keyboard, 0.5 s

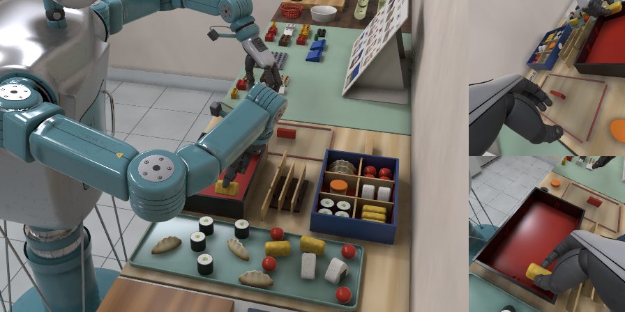R -17 716 979, -44 85 -29, 25 43 87, 7, tips 15 31 125, 16 62 126, 6 44 69. L 65 679 1337, 0 100 0, -72 0 69, 40, tips 15 -20 124, 21 -74 125, 4 -74 125. Base. Camera 1590, 0 55 83, 100 1 0

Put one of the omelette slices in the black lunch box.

R> d1 f20 x7
